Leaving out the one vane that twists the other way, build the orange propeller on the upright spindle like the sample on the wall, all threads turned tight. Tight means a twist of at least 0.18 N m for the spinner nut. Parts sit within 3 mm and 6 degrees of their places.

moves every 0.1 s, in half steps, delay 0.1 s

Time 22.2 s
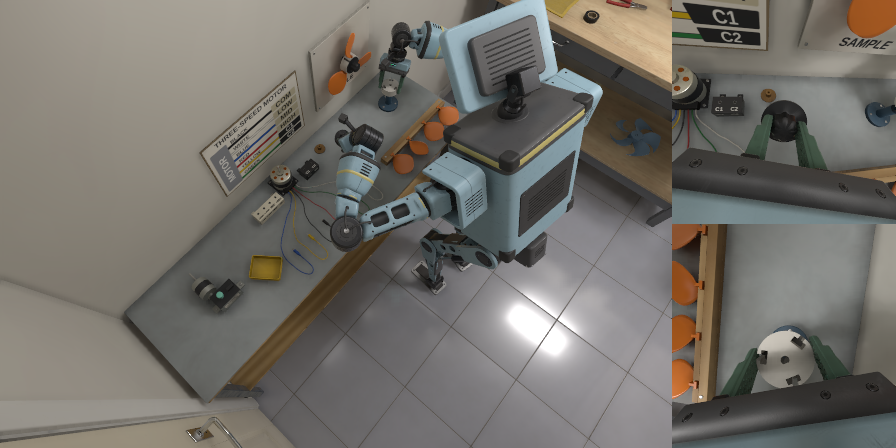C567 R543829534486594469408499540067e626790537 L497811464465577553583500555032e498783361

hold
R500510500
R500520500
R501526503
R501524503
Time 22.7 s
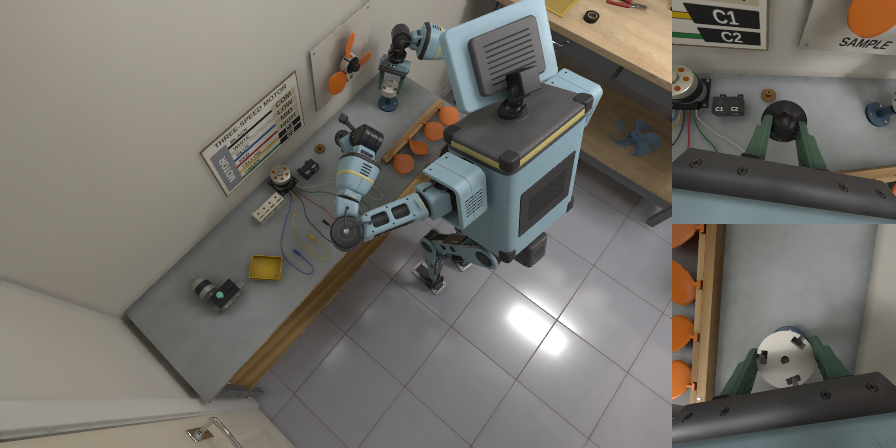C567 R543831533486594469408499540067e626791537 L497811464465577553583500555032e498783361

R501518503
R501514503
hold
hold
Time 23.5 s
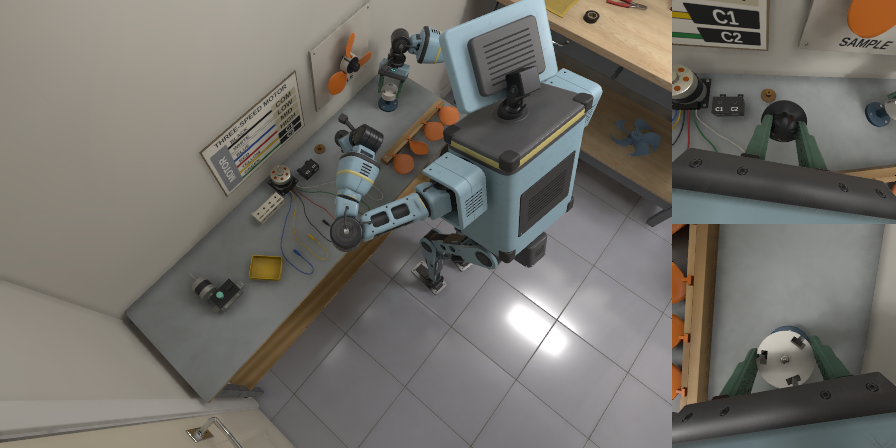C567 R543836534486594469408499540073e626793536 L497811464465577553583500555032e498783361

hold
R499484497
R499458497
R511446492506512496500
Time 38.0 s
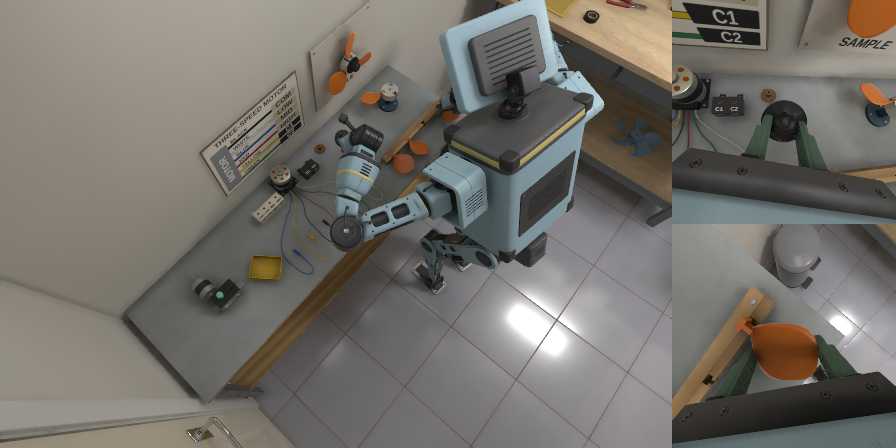C567 R604844516499597522598497517076e657759550 L497811464465577553583500555032e498783361

R467422522500444500500
R454432531500432500500
R445446538500428500500
R434464546500426500500e509498500
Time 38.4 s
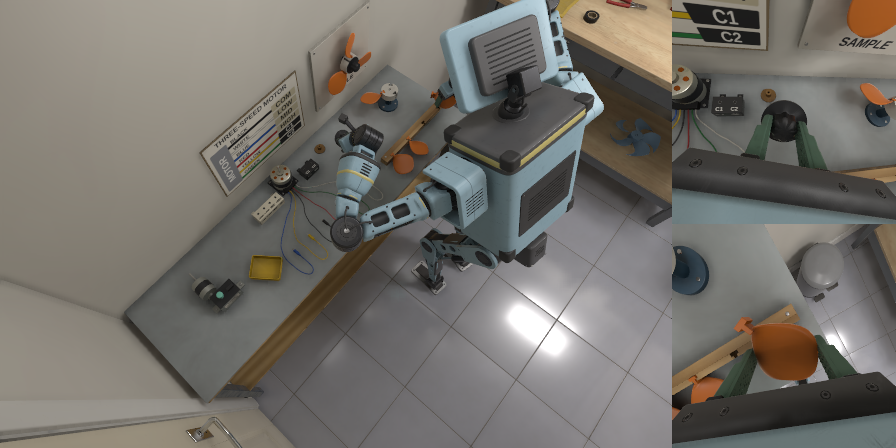C567 R596829521490597520583497556076e663750548 L497811464465577553583500555032e498782361

R425480551500426500500e495508502
R422492554500426500500e485518504
R419498555499426502500e474524503
R418502557501424503500e467532504
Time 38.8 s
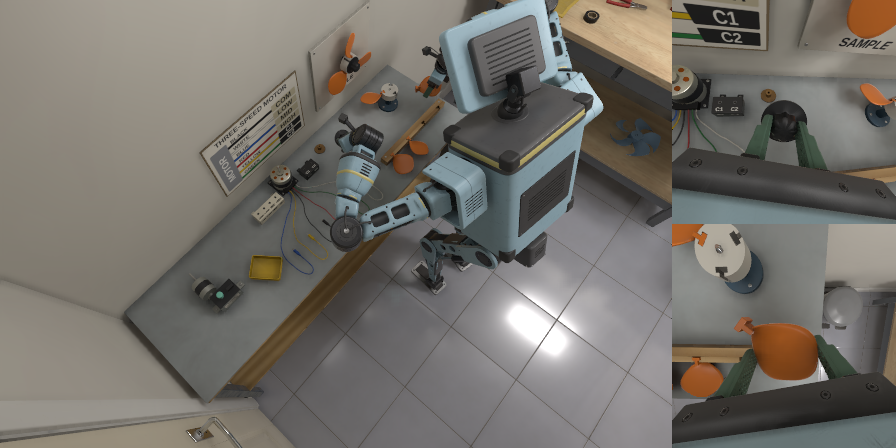C567 R580825532481597512541497591076e662751549 L497811464465577553583500555032e498783361

R418498556501424503500e458532500
R421500556502426501500e448540498
R422500552501430503500e444552496
R428502550499432502500e436556490
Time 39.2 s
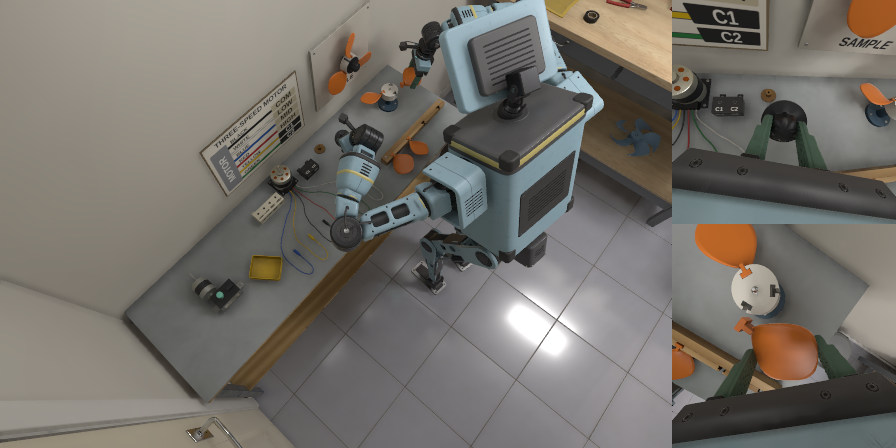C567 R562825544477597500488497599076e653759549 L497811464465577553583500555032e498783361

R432504550500434500500e426544478
R443510542502440501500
R455518530501452503500
R474518519501468503500
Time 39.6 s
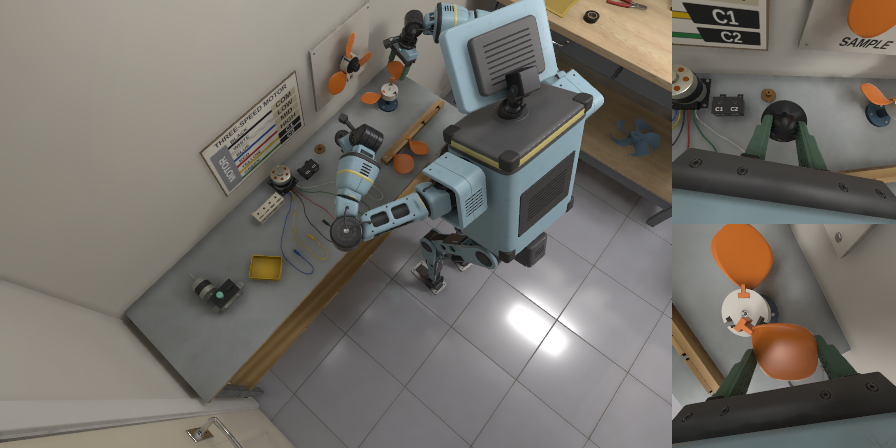C567 R549826554479597489445497583076e638769545 L497811464465577553583500555032e498783361

R489510508502486501500
hold
hold
R502500501
R503510504
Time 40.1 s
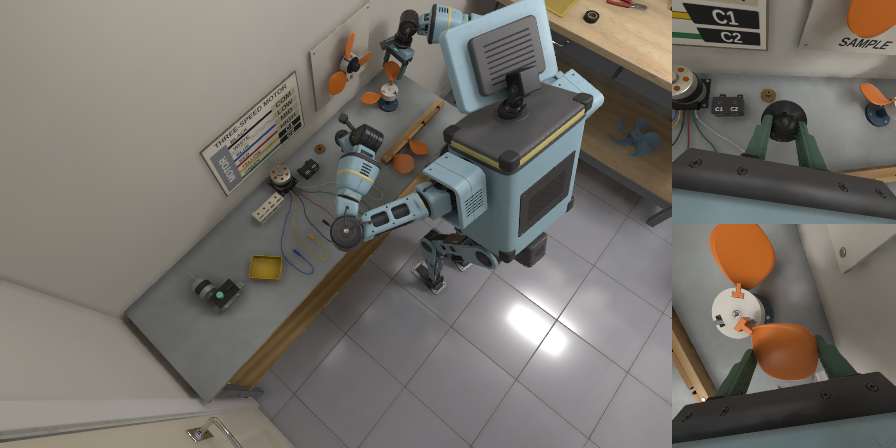C567 R546828555479597488437496577076e632772542 L497811464465577553583500555032e498783361

R505518504
R503514504499498497500
hold
R501500498500500500500
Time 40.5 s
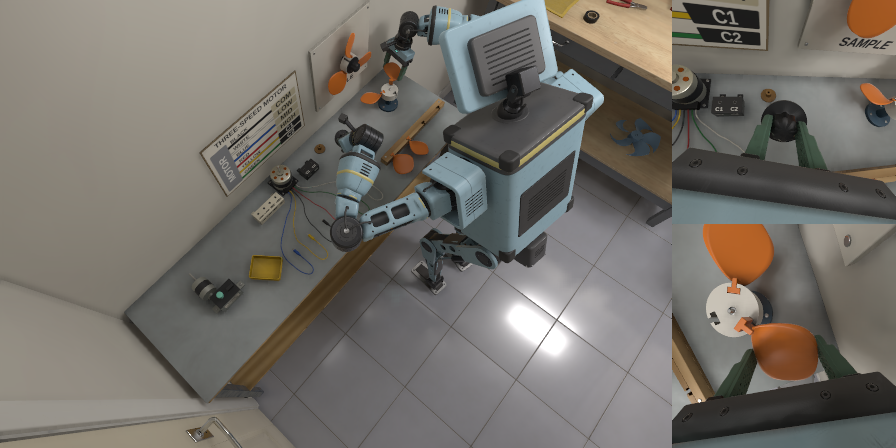C567 R547831556480597488436497577076e632773542 L497811464465577553583500555032e498783361

R501500498
hold
hold
R500502500
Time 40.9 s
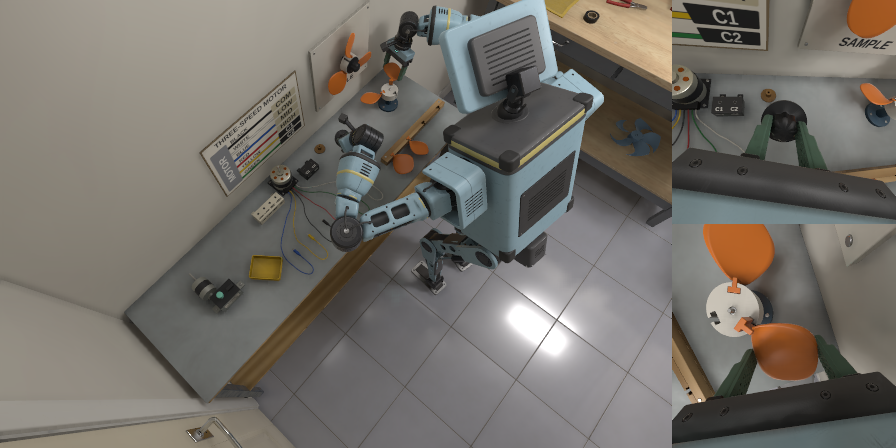C567 R547831556480597488436497577076e632773542 L497811464465577553583500555032e498783361

R500504500
R500508500
R499510502
R499508502
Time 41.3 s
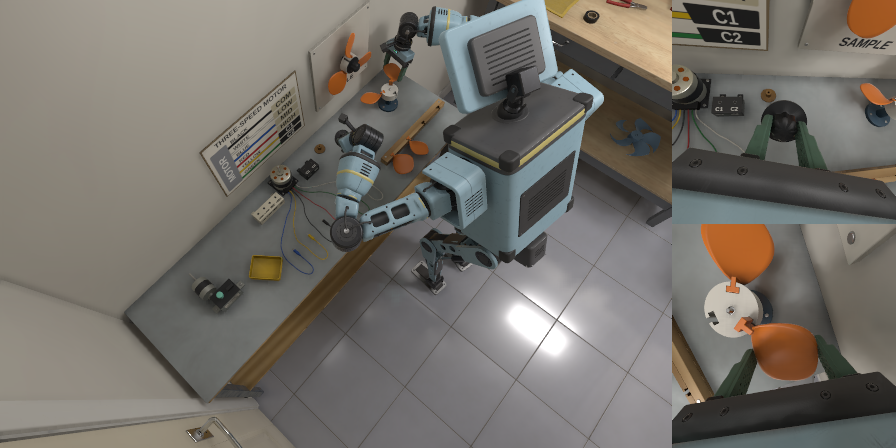C567 R547832556480597487436497577076e632774542 L497811464465577553583500555032e498783361

R500502500
hold
hold
R500502500
R500504500
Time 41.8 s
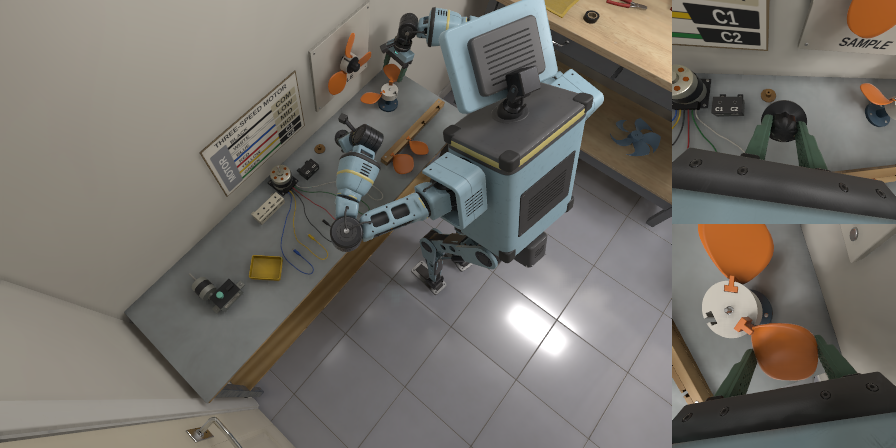C567 R547833556480597488436497577076e632774542 L497811464465577553583500555032e498783361

R500512500
R500518500
R500522500
R500520500
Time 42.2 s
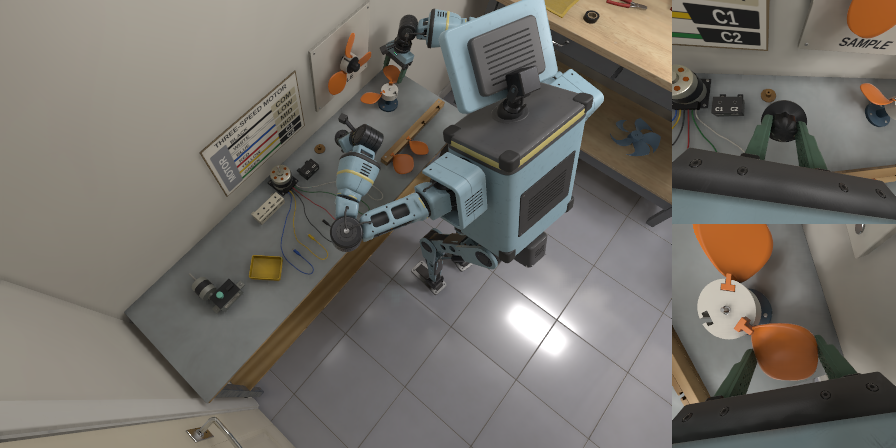C567 R547835556480597488436497577076e632775542 L497811464465577553583500555032e498783361

R500512500
hold
hold
R500500500500500500511
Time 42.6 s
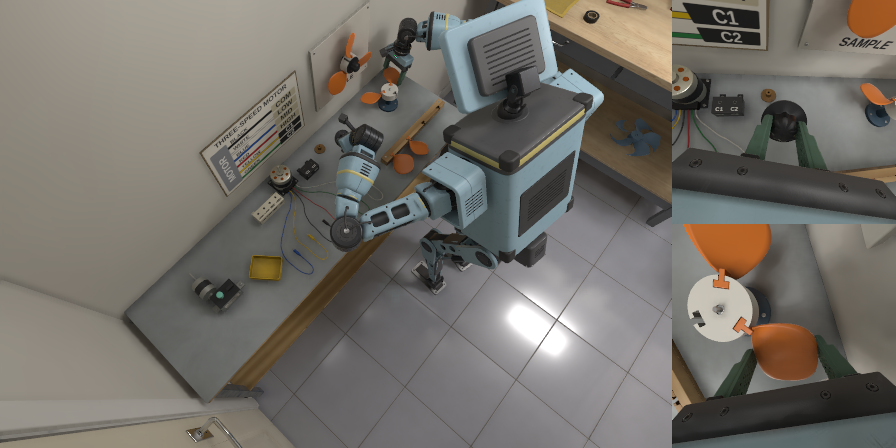C567 R547838556480597488436497577076e632777542 L497811464465577553583500555032e498783361

hold
hold
hold
R500494500
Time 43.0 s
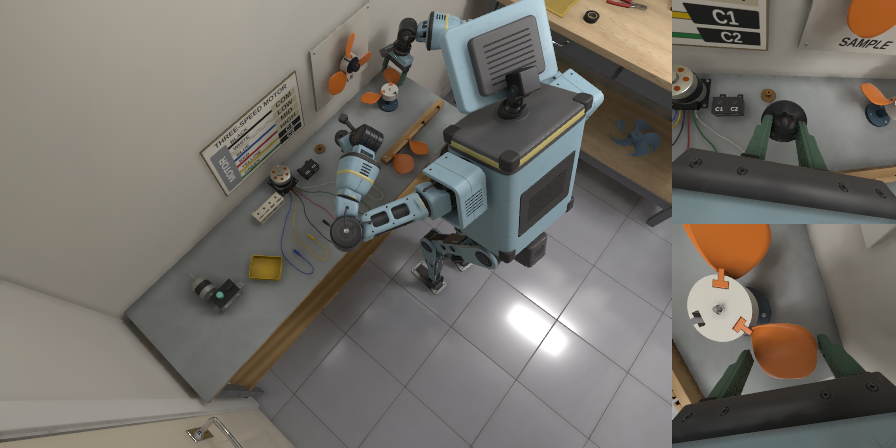C567 R547838556480597488436497577087e632777542 L497811464465577553583500555032e498783361

R500468500
R501442494500502500500
R503438461496508503500
R504450427493514506500
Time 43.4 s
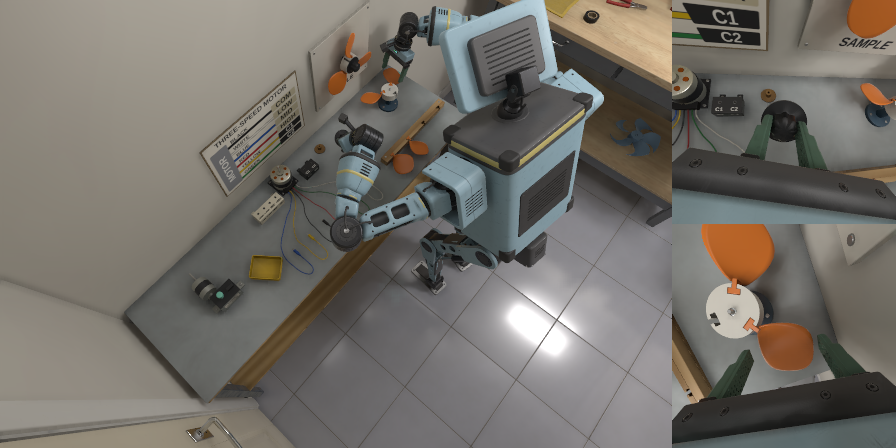C567 R547829555480597488437497578087e633773542 L497811464465577553583500555032e498783361

R504472398492518507500
R505490381493522510500e533478514
R507498373492524512500e524478509
R505498372492526512500
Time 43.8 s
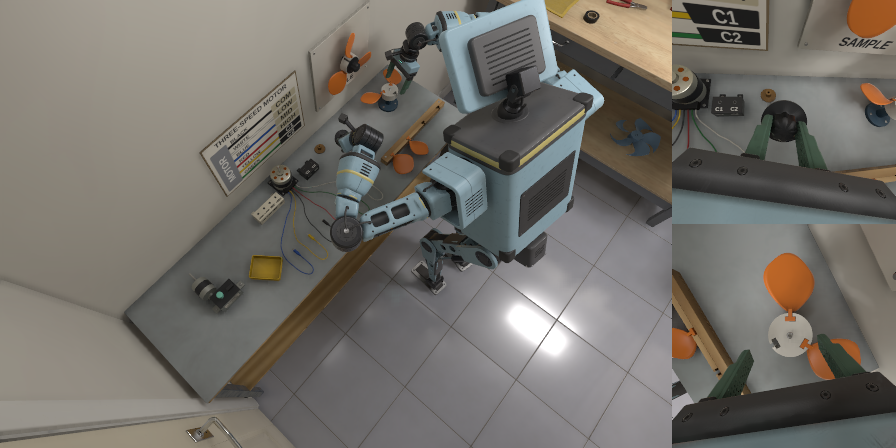C567 R548824532471595486450497586087e640768546 L497811464465577553583500555032e498783361

R505500372492526512500
R504500374492524512500
R506500375492524512500
R505500376494524513500
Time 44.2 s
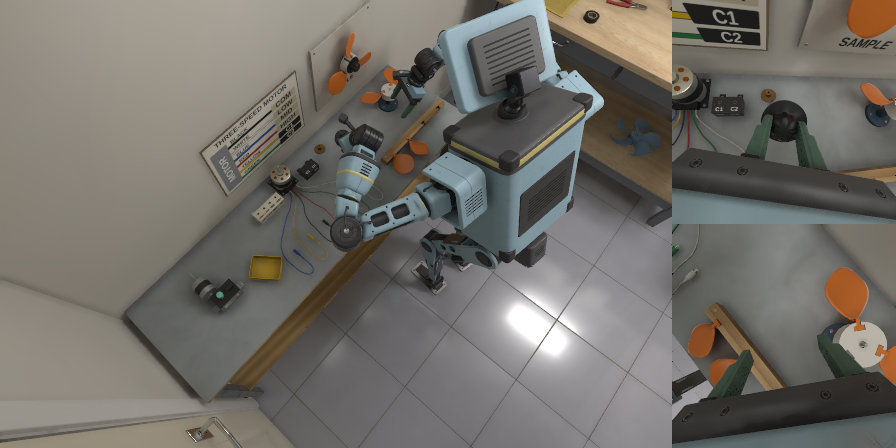C567 R549824504460591488466498594087e640763545 L497811464465577553583500555032e498783361

R503498376496526514500
R504500378496526514500
R504510383496526514500
R504524393496524514500
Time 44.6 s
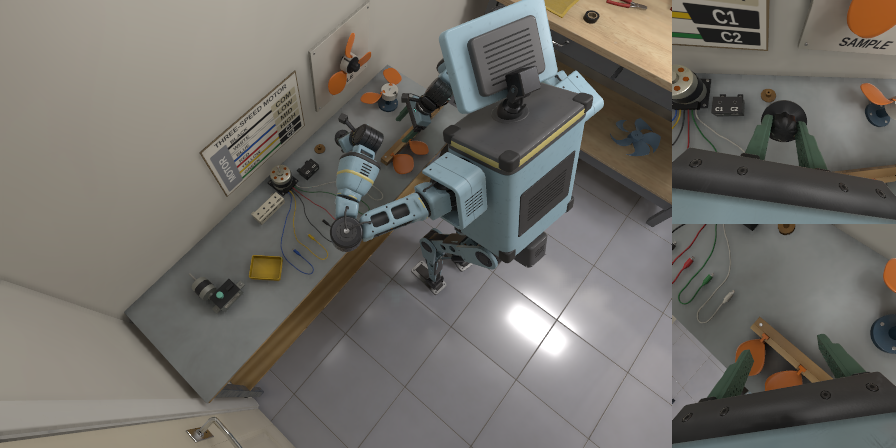C567 R550824477449586493484499599087e630760539 L497811464465577553583500555032e498783361

R502544415498524514500
R501562441499522513500e442548455
R500566462499518511500e457552464
R499556478498514508500e472548476
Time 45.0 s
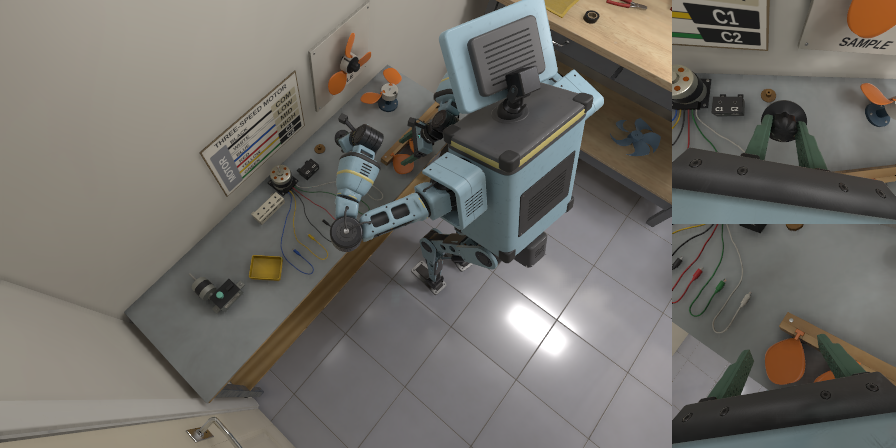C567 R551834460441581501501499600087e615767528 L497811464465577553583500555032e498783361

R501534489
hold
R500500500
hold
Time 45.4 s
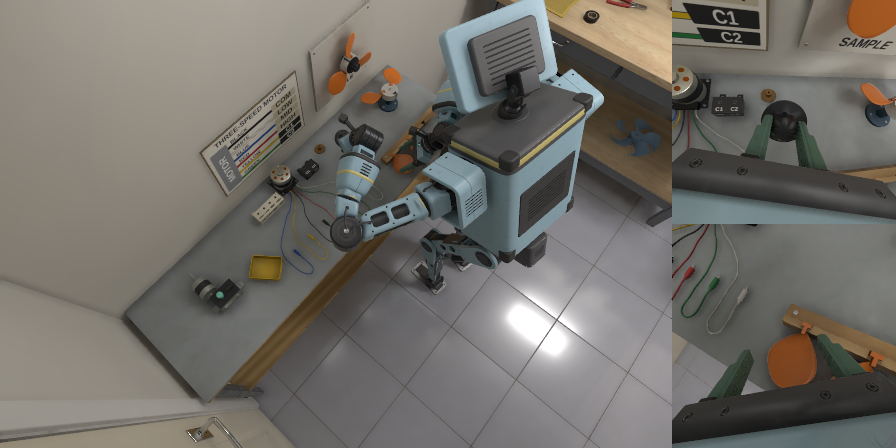C567 R551840458439579503506500600087e611774525 L497811464465577553583500555032e498783361

R500502500
R506512501502500501500
R511524501
R508534502499498502500
R504542502
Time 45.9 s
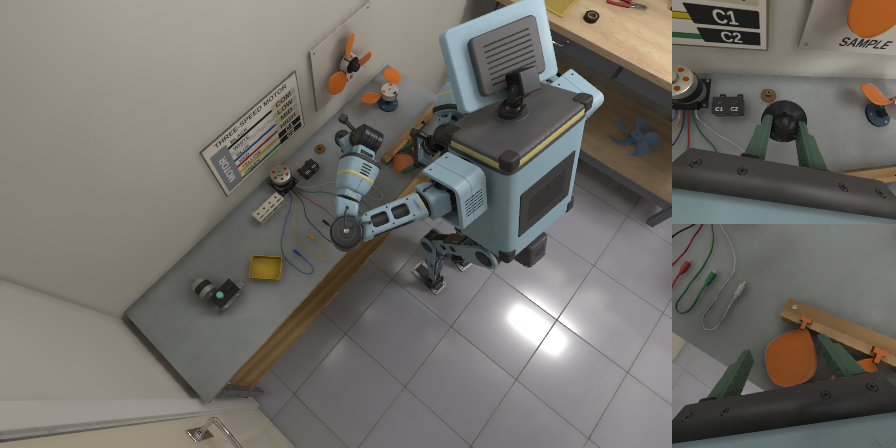C567 R552844458438579504505500600087e611776525 L497811464465577553583500555032e498783361

R502538501500500500500e497522496
R501528498e494512493
R498514499
hold
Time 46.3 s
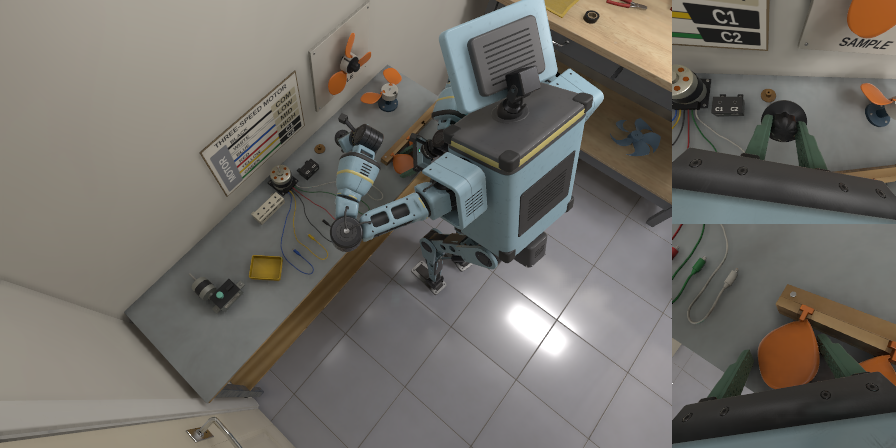C567 R552851458438579503505500600087e611781525 L497811464465577553583500555032e498783361

hold
hold
R500500500500500500494
hold
hold
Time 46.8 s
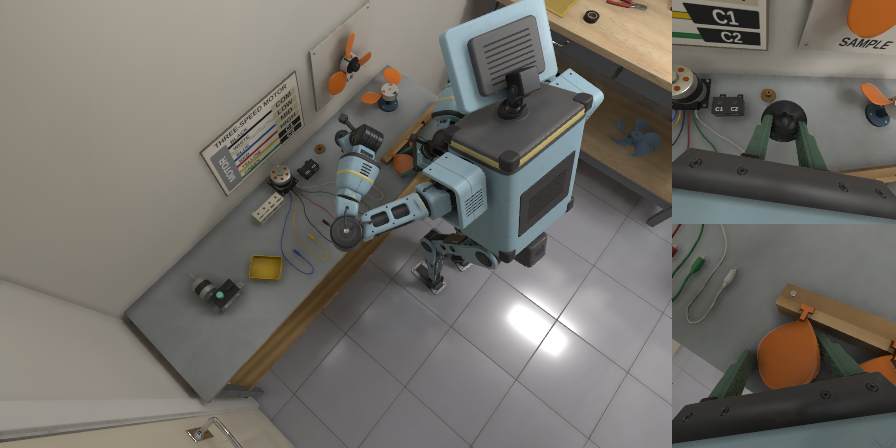C567 R552851458438579503505500600081e611781524 L497811464465577553583500555032e498783361

R502500501500500500494
hold
R500500500500500500494
hold
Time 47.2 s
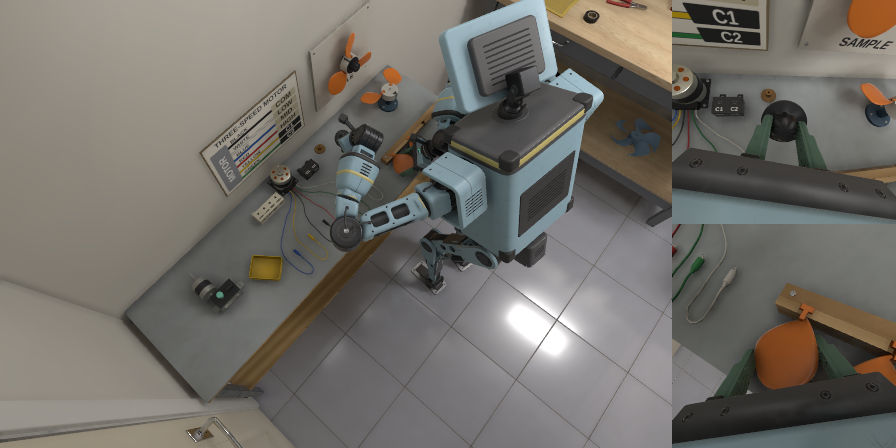C567 R552851458438579503505500600076e611781525 L497811464465577553583500555032e498783361

R500500500500500500494
R500498500500498500500
R502496501498496499500
R504490502498494499500
R502480501
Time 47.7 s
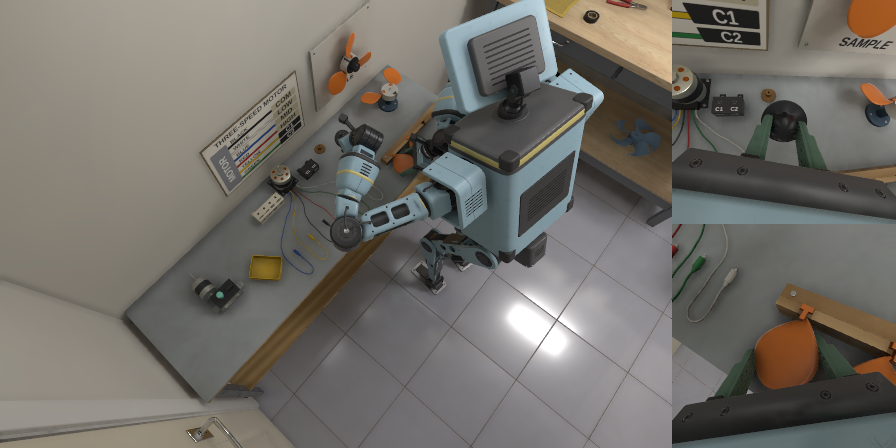C567 R552851458438579502503500600076e612781525 L497811464465577553583500555032e498783361

R499466502
R501448503e505460504
R503430517e517444515
R503414541501500498500e538432531
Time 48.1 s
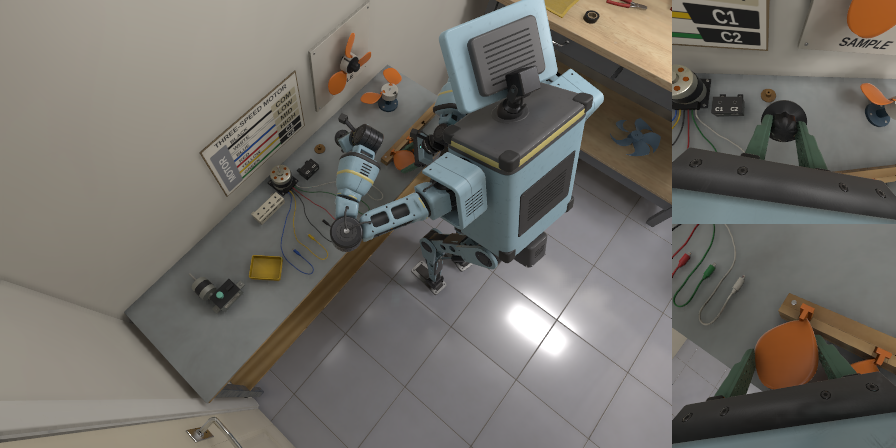C567 R553843459438579500502501600076e613775527 L497811464465577553583500555032e498783361

R505416569e563434550
R508438595e580450555
R510464611e592470559
R509484621e599484558
